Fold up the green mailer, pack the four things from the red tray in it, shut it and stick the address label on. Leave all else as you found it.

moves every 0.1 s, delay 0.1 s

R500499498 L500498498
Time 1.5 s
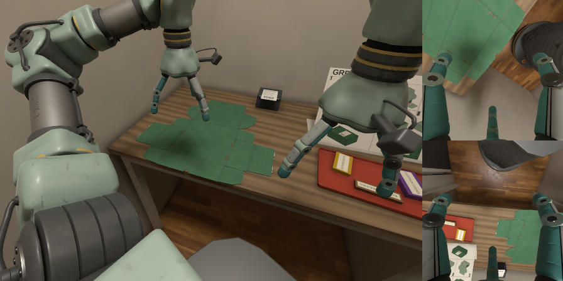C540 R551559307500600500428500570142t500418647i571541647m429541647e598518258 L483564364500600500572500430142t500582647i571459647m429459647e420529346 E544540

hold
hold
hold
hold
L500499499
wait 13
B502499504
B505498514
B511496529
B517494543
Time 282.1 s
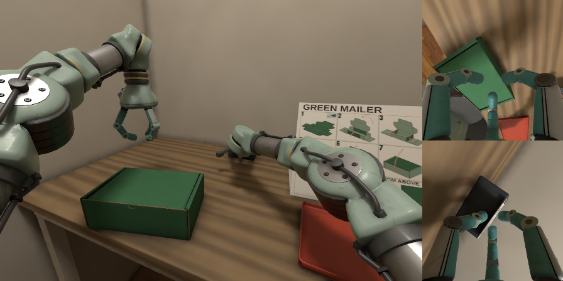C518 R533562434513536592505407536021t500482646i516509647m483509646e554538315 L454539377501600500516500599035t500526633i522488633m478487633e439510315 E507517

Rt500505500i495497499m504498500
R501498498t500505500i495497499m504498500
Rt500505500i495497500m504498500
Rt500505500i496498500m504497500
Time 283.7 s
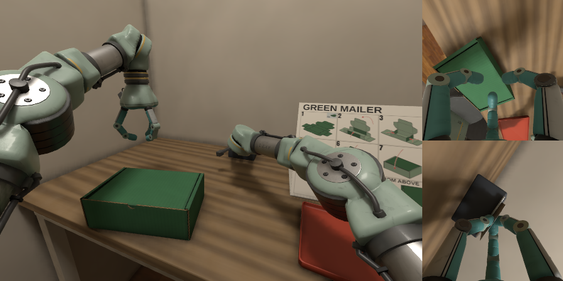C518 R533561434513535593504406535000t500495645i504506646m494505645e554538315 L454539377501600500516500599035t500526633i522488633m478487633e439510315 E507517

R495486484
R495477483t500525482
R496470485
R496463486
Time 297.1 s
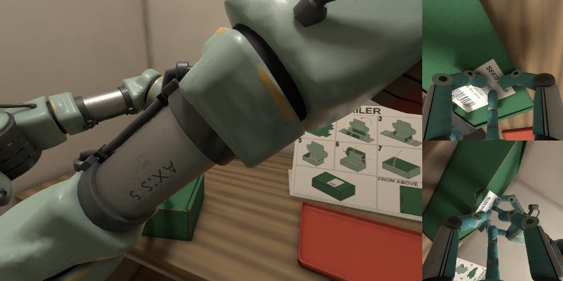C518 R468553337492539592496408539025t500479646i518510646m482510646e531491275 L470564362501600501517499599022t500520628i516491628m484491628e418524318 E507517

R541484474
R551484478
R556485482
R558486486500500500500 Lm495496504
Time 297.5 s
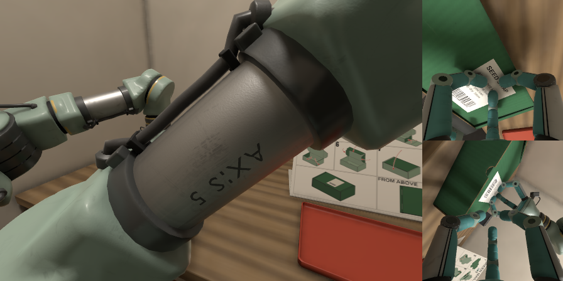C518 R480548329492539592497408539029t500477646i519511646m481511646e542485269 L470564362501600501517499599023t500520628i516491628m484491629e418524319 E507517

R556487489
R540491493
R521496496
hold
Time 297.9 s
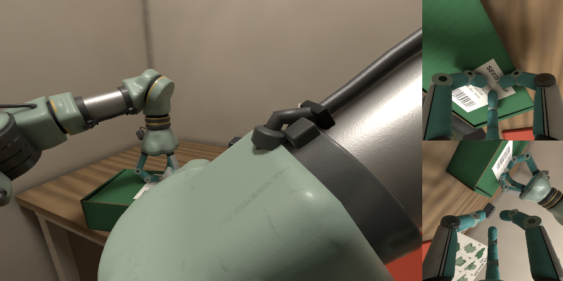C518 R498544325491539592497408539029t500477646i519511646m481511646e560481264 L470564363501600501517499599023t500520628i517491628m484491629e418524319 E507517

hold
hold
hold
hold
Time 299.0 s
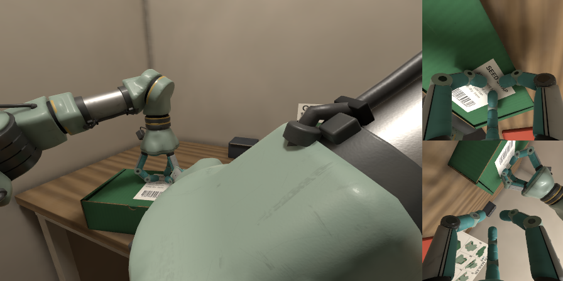C518 R499544325492539592497408539029t500477646i519511646m481511646e561481264 L470564363501600501517499599023t500520628i517491628m483490629e418524319 E507517

R500499500 L497489475
L495493461t500502502
L495502463t500501501i502499500m498499500
L497510478
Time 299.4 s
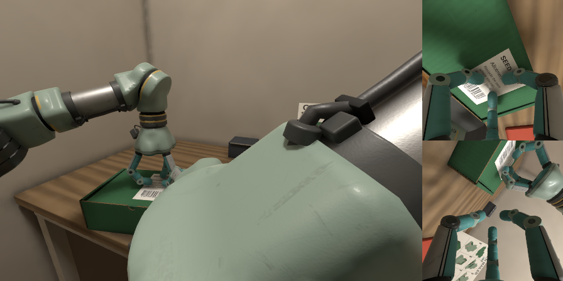C518 R499544325492539592497408539029t500477646i519511646m481511646e561481263 L468561354500600500515500599033t500525632i521488632m479487632e415522316 E507517

L500511492i501499500m499500500
L501505499
L501498497
L500492495t500501502i500499501m499500501
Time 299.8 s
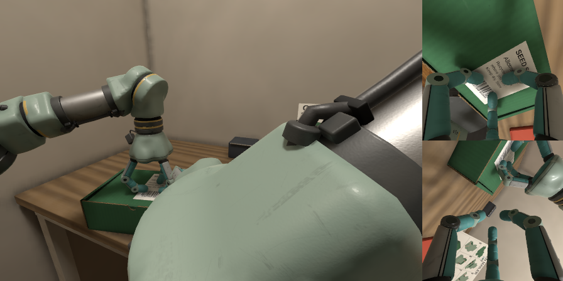C518 R499544325492539592497408539029t500477646i519511646m481511646e561481264 L468563351500600501515499599035t500525631i522488632m478487632e411524315 E507517

L499491487
L498494481t500500501
L498503482
L499510489
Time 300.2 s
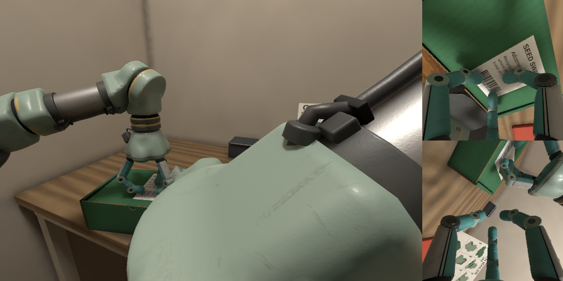C518 R499544325492539592497408539029t500477646i519511646m481511646e561481263 L467561347500600500515500599036t500526633i522487632m477487632e410522313 E507517

L500510496
L501506499
hold
Lt500500501m500500501
Li500500501
hold
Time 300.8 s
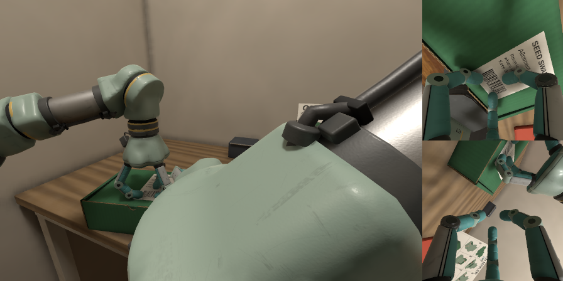C518 R499544325492539592496408539029t500477646i519511646m481511646e561481264 L467563345500600501515499599036t500526632i522487632m478487632e408524313 E507517

Lt500500502
hold
L501497499
L501483499
L498471499t500509503i509495504m491494504
L492462501t500513506i510494506m490494506
L484464502t500507501i506497501m495497501
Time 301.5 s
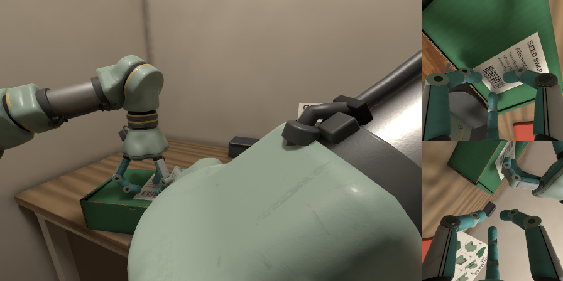C518 R499544325492539592496408539029t500477646i519511646m481511646e561481263 L467558345500600500515500599045t500530635i526485635m474485635e409521312 E507517

L476469505t500504504i505497505m495497505
L471475506t500504505
L467478507t500503504
L466480507
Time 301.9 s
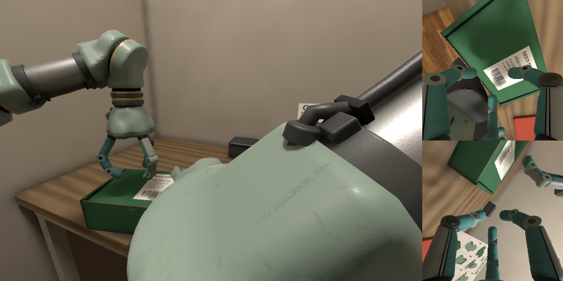C518 R499544325492539592496408539029t500477646i519511646m481511646e561481263 L458548347500600500515500599061t500538641i533481641m467481641e408514307 E507517

L465482508
L465483508
L465484508
L471486506
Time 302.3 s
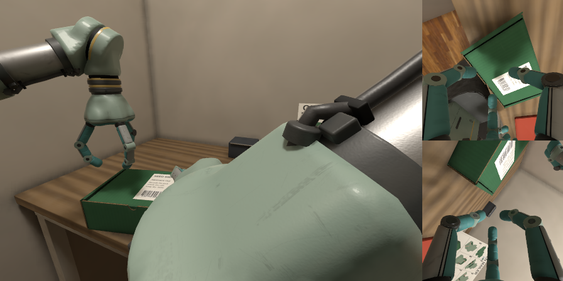C518 R499544325492539592496408539029t500477646i519511646m481511646e561481264 L447542350500600500515500599062t500539641i534481641m466480641e405511302 E507517

L482491503
hold
L499498499
hold
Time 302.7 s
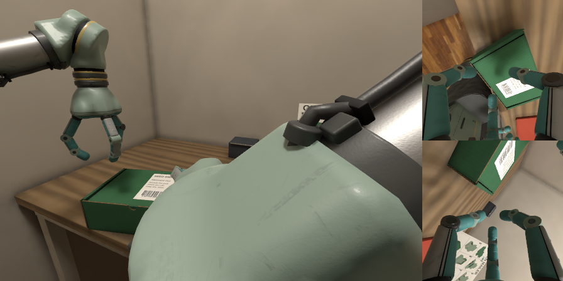C518 R499544325492539592496408539029t500477646i519511646m481511646e561481264 L440540352500600500515500599062t500539641i534481641m466480641e404509299 E507517

hold
hold
hold
hold
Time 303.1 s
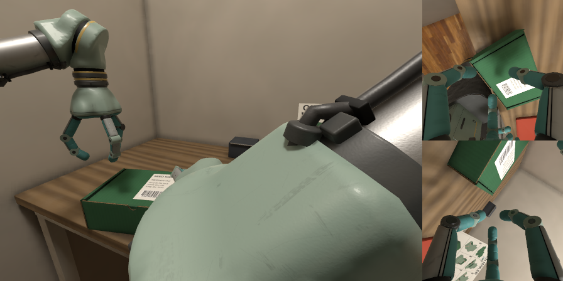C518 R499544325492539592497408539029t500477646i519511646m481511646e561481264 L440540352500600500515500599062t500539641i534481641m466480641e404508299 E507517

hold
hold
hold
hold
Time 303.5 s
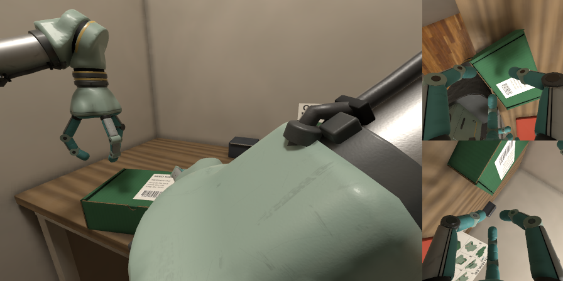C518 R499544325492539592497408539029t500477646i519511646m481511646e561481264 L440540352500600500515500599062t500539641i534481641m466480641e404508299 E507517

done
